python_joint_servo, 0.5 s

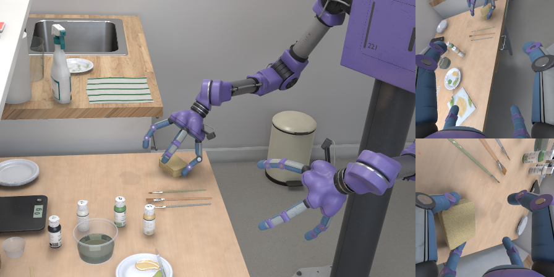R joints 1 26 99 37 -66 72, 656 -422 60, 68 -5 -73, 47 -74 49, 136, tips 0 -80 178, 75 0 179, 0 75 179, -78 -1 178. L joints 45 7 62 99 -126 68, 729 132 228, 6 -74 -67, -97 -20 13, 195, tips 0 110 179, 110 0 179, 0 -110 179, -110 0 179. Camera 1749 825 1060, -63 -61 -48, -72 69 7
right.servo_j([0.010, 0.456, 1.731, 0.653, -1.146, 1.263])
right.gripper.move(0.136)
right.move_thumb(0.000, -0.080, 0.178)
right.move_index(0.075, 0.000, 0.179)
right.move_middle(0.000, 0.075, 0.179)
right.move_ring(-0.078, -0.001, 0.178)
left.servo_j([0.784, 0.124, 1.089, 1.724, -2.193, 1.194])
left.gripper.move(0.195)
left.move_thumb(0.000, 0.110, 0.179)
left.move_index(0.110, 0.000, 0.179)
left.move_middle(0.000, -0.110, 0.179)
left.move_ring(-0.110, 0.000, 0.179)

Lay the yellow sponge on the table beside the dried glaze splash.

right.servo_j([0.022, 0.455, 1.726, 0.658, -1.156, 1.262])
right.gripper.move(0.149)
right.move_thumb(0.000, -0.084, 0.179)
right.move_index(0.084, 0.000, 0.179)
right.move_middle(0.000, 0.084, 0.179)
right.move_ring(-0.084, -0.001, 0.178)
